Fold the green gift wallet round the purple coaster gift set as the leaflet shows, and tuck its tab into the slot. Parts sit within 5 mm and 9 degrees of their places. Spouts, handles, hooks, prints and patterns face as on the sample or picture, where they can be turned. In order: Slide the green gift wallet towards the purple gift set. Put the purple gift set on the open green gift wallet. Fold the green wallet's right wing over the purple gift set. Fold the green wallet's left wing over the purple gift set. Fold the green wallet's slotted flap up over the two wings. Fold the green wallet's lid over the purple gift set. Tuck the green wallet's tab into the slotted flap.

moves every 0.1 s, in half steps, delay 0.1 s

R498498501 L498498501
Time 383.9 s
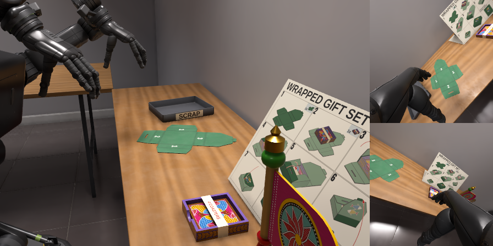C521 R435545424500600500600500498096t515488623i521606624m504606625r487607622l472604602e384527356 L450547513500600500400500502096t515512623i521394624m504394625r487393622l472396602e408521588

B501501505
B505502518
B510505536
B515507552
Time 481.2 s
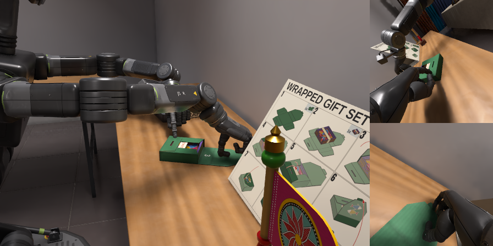C521 R538609468503600500600497498023t517520607i517572608m506544574r490541566l479539560e456547413 L490605509505598480475521595000t533422595i529390622m506460564r490462558l478463555e420560585

R516512498499500509500
R504516500
R496510502 Li497510503
R494504502
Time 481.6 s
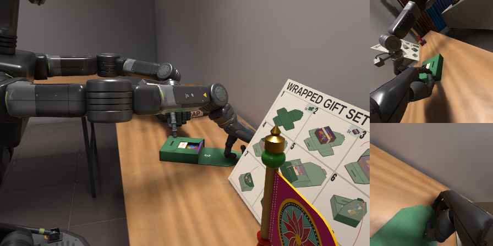C521 R541612467496600500600504498022t517521606i517572608m506544574r490541566l479539560e458549418 L490605509505598480475521595000t533422595i530390621m506460564r490462558l478463555e420560585

R492500501
R490500502
R490498502501500497500 Li497510503
R489498505500500496500
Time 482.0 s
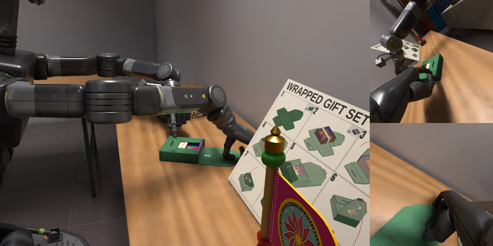C521 R540612467497600500600503498023t517521606i517573607m506544574r490541566l479539560e457549417 L490605509505598480475521595000t533422595i529390621m506460564r490462558l478463555e420560585

R489496505499500492500
R491494504499500492500e494488492
R490492502501500491500e495490489
R488492503501500491500
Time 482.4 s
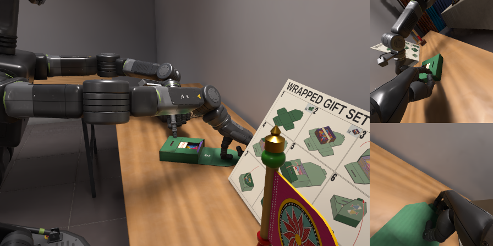C521 R538612468501600500600499498023t517521606i516574608m506544574r490541566l479539560e457548415 L490605509505598480475521595000t533422595i529390621m506460564r490462558l478463555e420560585

R486494504
R484494504498500496500i500498499
R484498504
R484502504i501497499
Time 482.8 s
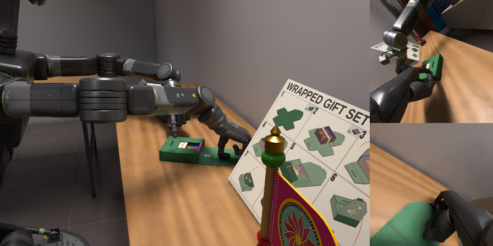C521 R537611468506600500600494498023t517521606i516575608m506544574r490541566l479539560e456547412 L490605509505598480475521595000t533422595i529390621m506460564r490462558l478463555e420560585

R486504504i501495499
R491506504501498502500i501493498
R494504502
hold
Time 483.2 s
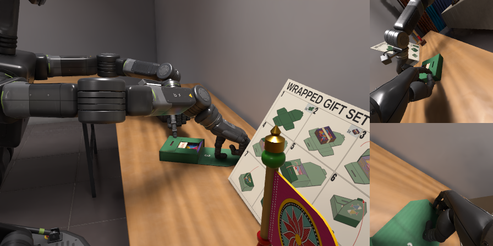C521 R534612469506600500600494498022t517521606i517572607m506544574r490541566l479539560e455547411 L489605509505598480475521595000t533422595i529390621m506460564r490462558l478463555e420560585

Ri500499501
Ri500500501
Ri500501501
hold
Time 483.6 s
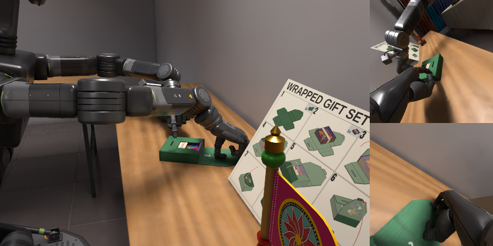C521 R534612469505600500600495499021t517521606i517570607m506544574r490541566l479539560e455547411 L489605509505598480475521595000t533422595i529390621m506460564r490462558l478463555e420560585

Ri499502501
Ri499503501
hold
Ri499503501 Li497511504
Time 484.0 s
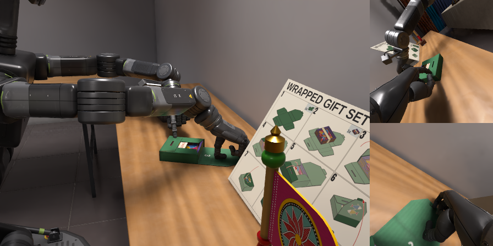C521 R534612469505600500600495499021t517521606i517571607m506544574r490541566l479539560e455547411 L489605509505598480475521595000t533422595i529390621m506460564r490462558l478463555e420560585

hold
hold
R504498498499500503500i500502501
R510496498500500504500
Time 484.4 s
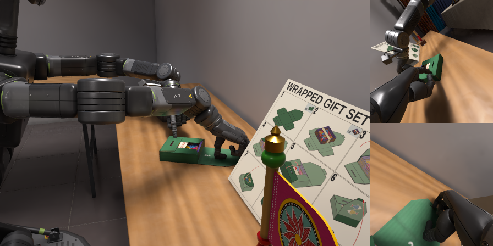C521 R534612469505600500600495499022t517521606i517572607m506544574r490541566l479539560e455547411 L489605509505598480475521595000t533422595i529390622m506460564r490462558l478463555e420560585

R518496497499500509500i500502500
R519498499500500515500
R511500500500500515500
R499500503500500511500i500499500
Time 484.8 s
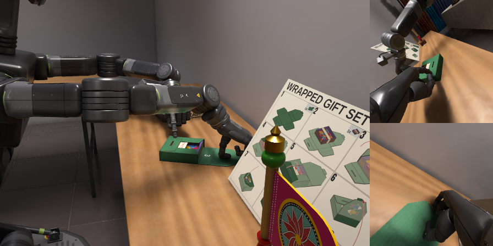C521 R537612468497600500600503499023t517521606i517574608m506544574r490541566l479539560e457547414 L490605509505598480475521595000t533422595i529390622m506460564r490462558l478463555e420560585

R492500501500500506500
R490498502
Ri500498500 Li498510503
hold
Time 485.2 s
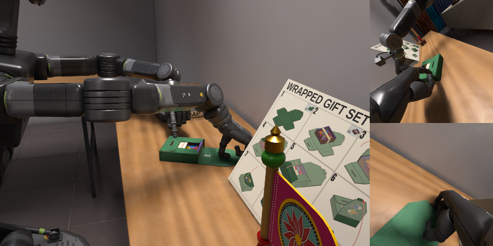C521 R536612468493600500600507499023t517521606i516575608m506544574r490541566l479539560e457547416 L490605509505598480475521595000t533422595i529390622m506460564r490462558l478463555e420560585

hold
Ri500497499
Ri501496499
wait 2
Ri500495499
R496496502499500503500
R494492502500500504500 Li497510503
R495486504500500506500
